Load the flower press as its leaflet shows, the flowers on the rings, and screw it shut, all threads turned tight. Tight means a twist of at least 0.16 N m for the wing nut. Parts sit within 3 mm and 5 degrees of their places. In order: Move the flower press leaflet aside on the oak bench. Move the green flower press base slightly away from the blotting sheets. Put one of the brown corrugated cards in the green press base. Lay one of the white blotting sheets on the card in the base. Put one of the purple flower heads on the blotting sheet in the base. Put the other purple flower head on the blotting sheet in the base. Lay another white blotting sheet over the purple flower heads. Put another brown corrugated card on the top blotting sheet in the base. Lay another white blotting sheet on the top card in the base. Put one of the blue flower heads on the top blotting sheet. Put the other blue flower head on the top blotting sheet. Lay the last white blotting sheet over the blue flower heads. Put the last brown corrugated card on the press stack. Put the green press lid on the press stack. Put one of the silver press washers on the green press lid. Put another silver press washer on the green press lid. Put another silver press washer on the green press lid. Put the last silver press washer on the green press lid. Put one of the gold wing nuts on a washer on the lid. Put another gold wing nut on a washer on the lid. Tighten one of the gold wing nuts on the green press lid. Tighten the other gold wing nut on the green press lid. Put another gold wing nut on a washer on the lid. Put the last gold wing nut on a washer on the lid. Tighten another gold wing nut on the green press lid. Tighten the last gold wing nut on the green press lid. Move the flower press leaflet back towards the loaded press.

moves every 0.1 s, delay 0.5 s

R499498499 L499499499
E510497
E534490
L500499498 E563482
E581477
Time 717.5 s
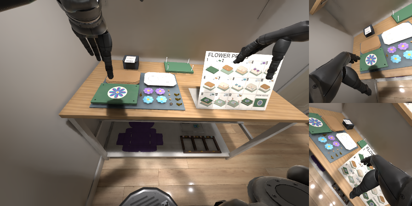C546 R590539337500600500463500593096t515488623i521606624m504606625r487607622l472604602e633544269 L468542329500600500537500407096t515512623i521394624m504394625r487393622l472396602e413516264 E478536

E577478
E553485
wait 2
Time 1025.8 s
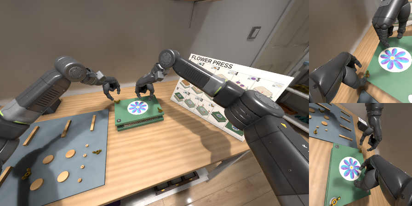C541 R490583356498600500403498525022t515521625i515573625m507543574r490540566l478539560e571554303 L450583361511599506462510408022t515479624i515427625m506457574r490460566l479461559e390569281 E500530

B483521551
B480526563
B477528570
B475529574
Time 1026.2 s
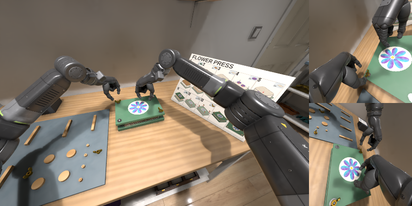C541 R489583356498600500403498525022t515521625i515573625m507543574r490540566l478539560e571554303 L450583361510599506462509408022t515479624i515427625m506457574r490460566l479461559e390569281 E500530

B475530575
B477528571
B479526565
R502500500 B483521554
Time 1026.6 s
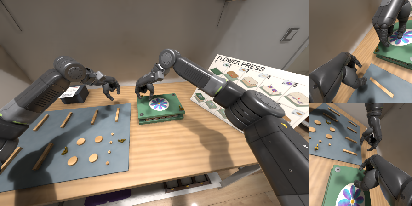C541 R489582356498600501403498525022t515521625i515573625m507543574r490540566l478539560e575554302 L450582361510599506462510408022t515479624i515427625m506457574r490460566l479461559e394569284 E500530

B488516539
B493509523
hold
hold
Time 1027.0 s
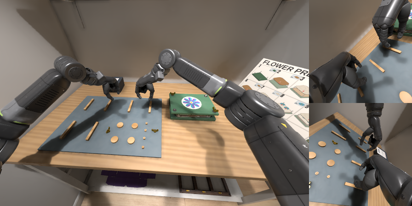C541 R490583356498600500403498525022t515521625i515573625m507543574r490540566l478539560e575554303 L450583361511599506462510408022t515479624i515427625m506457574r490460566l479461559e394569284 E500530

hold
hold
hold
hold
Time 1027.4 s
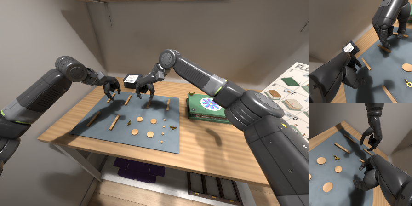C541 R490583357498600500403498525022t515521625i515573625m507543574r490540566l478539560e572555304 L451583362511599506462510408022t515479624i515427625m506457574r490460566l479461559e392569282 E500530

hold
hold
R500499498500502500500t500496499i500504500 L500499498500502500500t500504500i500496500
R498499496500505500500 L498498497500505500500
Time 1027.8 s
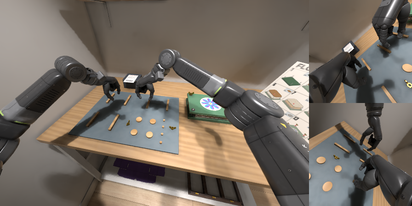C541 R489583357498600500403498525022t515521625i515573625m507543574r490540566l478539560e570555303 L450583361511599506462509408022t515479624i515427625m506457574r490460566l479461559e390569281 E500530

R496498494500510500500 L495498495501508501500
R495498492500513500500t500499500 L494498494501511501500
R493498491501517500500 L493499492501514501500
R492499490501519501500 L492499492500517501500
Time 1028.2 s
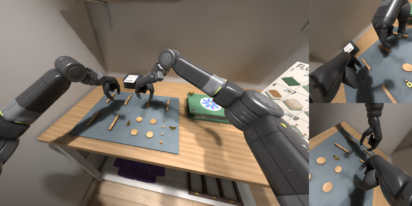C541 R489583357498600500403498525022t515521625i515573625m507543574r490540566l478539560e571554303 L450583362511599506462510408022t515479624i515427625m506457574r490460566l479461559e390569281 E500530

R491499489500520501500 L490499491500518502500
R492500489500520501500 L490499491500518502500
R491499489500520500500e498487499 L490499491500517501500
R491499490500521500500 L491498491501517501500
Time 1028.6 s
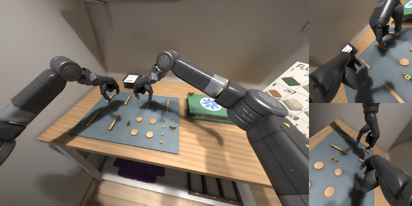C541 R487583354499600500407498538027t515517624i515576625m507543574r490540566l478539560e572554303 L448583360510599505451510413027t515482624i515423625m506457574r490460566l479461559e389569279 E500530

R491498489500521500500 L491498491501518501500
R491499489500521500500 L491499491500518501500
R492498489500520500500 L491499491500518501500
R492499490500520500500 L491498491500517502500
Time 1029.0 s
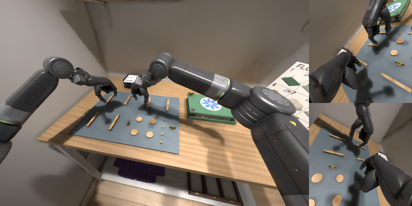C541 R484583351498600502421497561027t515517624i515577625m507543574r490540566l478539560e574551303 L444583357509600503432509427028t515482624i515423625m506457574r490460566l479461559e388570278 E500530

R492499489501520500500 L491498491501517502500
R491499489501521500500 L491498491500517502500
R491499489500521500500 L491499491500518501500
R491498490500520500500e475490499 L491499491500518501500
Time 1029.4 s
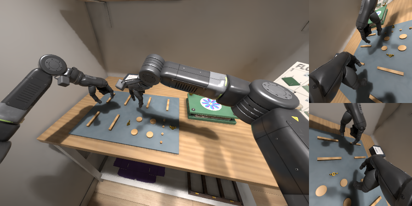C541 R480583347499600502442498581027t515517624i515577625m507543574r490540566l478539560e571546303 L440583353509600502416508446028t515482624i515423625m506457574r490460566l479461559e388570278 E500530

R491499490500520500500e475490498 L491499491501518502500
R491499489500520500500 L491498491501517502500
R492499489500520500500 L491499491500517502500
R492499489500520500500 L491499491500517501500
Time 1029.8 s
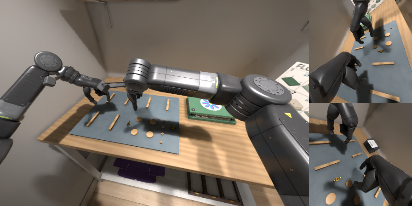C541 R476583343499600503466497594027t515517624i515577625m507543574r490540566l478539560e565543303 L436582350507600501406507467028t515482624i515423625m506457574r490460566l479461559e388569279 E500530

R492505490500520500500 L492499491500517501500
R492513490500519500500 L492498492500516502500
R494525493500514500500 L495498494500512502500e502491503
R497532495500508500500 L497498496500507501500e499492501
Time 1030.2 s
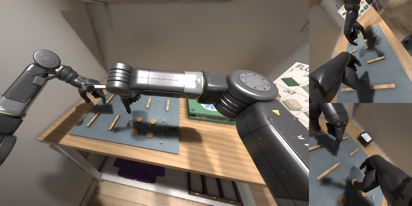C541 R473583340500600503493497600027t515517624i515577625m507543574r490540566l478539560e555540303 L432583347505600500401505491028t515482624i515423625m506457574r490460566l479461559e390568281 E500530

R500530497e493514501 L499499497500503500500e498494499
R500521498500501500500 Le499496499
R501510499
hold
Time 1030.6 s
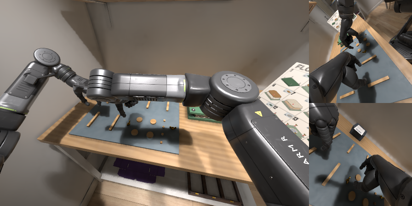C541 R469587336500600503519497598027t515517624i515577625m507543574r490540566l478539560e545540302 L428583344503600499401504513028t515482624i515423625m506457574r490460566l479461559e392567283 E500530

hold
R501499499
hold
hold
